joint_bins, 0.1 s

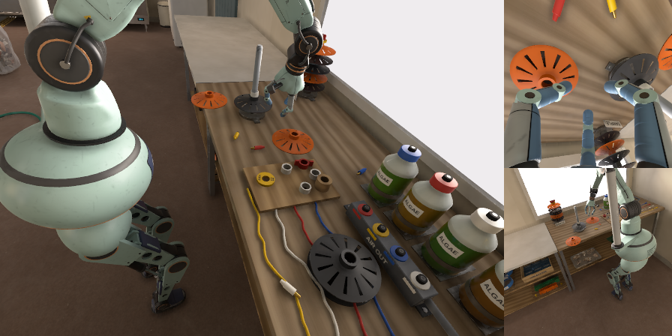R joints 11 33 96 27 45 -105, 522 -22 922, 7 30 -95, 25 92 30, 56, tips 0 -36 147, 31 18 146, -31 18 147. Torso joints 283. Base. Camera 6 -614 1324, 44 60 -67, 85 -51 10

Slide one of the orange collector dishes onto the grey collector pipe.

126 137 116 104 129 148 101 128 128 128 128 128 128 128 128 128 128 128 128 128
